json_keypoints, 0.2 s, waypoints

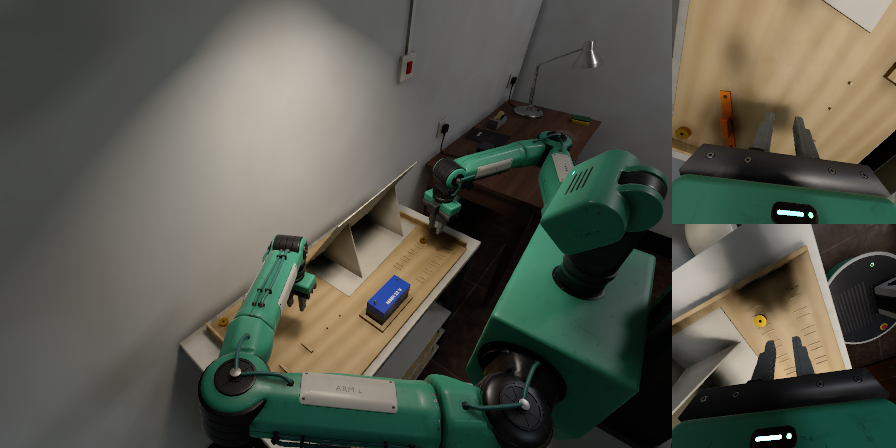R 418 -305 125, 1 0 -100, -95 31 -1, 24. L 590 180 89, -1 0 -100, -97 -26 1, 27. Camera 137 567 882, 47 -59 -65, -79 -62 -1
{"right": {"points": [416.8, -305.9, 245.5, 438.4, -312.1, 125.6, 396.8, -298.4, 125.3]}, "left": {"points": [590.7, 180.3, 209.5, 567.3, 174.4, 89.6, 612.7, 186.4, 89.3]}}

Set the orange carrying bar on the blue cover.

{"right": {"points": [416.9, -305.6, 245.5, 438.6, -312.0, 125.6, 396.9, -298.3, 125.3]}, "left": {"points": [631.3, 222.9, 200.1, 609.4, 216.4, 80.0, 654.0, 231.0, 80.2]}}
